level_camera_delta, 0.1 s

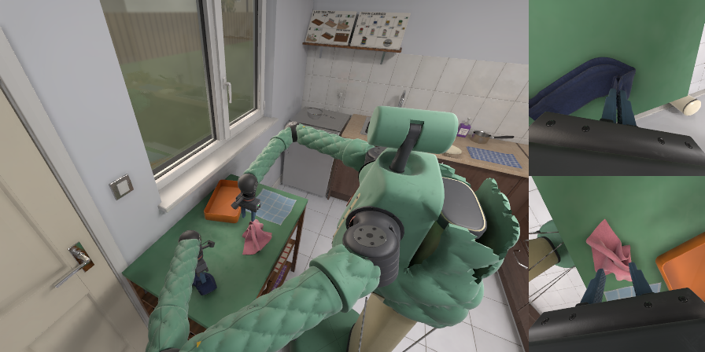R -59 841 826, 0 100 0, -89 0 46, 42. L -245 965 570, 16 97 -19, 58 -25 -78, 5. Base. Camera 1824, 1 58 81, 100 -2 0

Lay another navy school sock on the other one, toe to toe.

R500501500 L482516524488498491501 B500500500
